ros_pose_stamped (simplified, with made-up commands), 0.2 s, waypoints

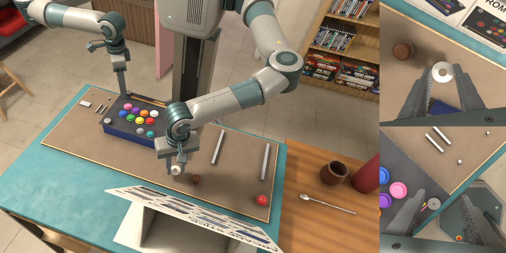R 455 -144 112, 0 0 -100, -80 -59 0, 60. L 707 188 59, 1 0 -100, 59 -81 0, 37. Base. Camera 1128 320 825, -62 -15 -77, -32 94 8
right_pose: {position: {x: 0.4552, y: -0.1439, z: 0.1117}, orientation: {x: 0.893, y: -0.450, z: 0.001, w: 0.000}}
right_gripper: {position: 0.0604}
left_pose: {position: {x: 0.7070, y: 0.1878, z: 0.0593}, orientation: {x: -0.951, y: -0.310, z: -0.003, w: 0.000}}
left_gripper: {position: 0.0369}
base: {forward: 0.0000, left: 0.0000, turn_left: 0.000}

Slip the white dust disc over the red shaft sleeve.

right_pose: {position: {x: 0.4556, y: -0.1440, z: 0.1114}, orientation: {x: 0.893, y: -0.451, z: 0.000, w: 0.001}}
left_pose: {position: {x: 0.7072, y: 0.1876, z: 0.0683}, orientation: {x: -0.951, y: -0.310, z: -0.001, w: 0.001}}
left_gripper: {position: 0.0290}
base: {forward: 0.0000, left: 0.0002, turn_left: 0.000}
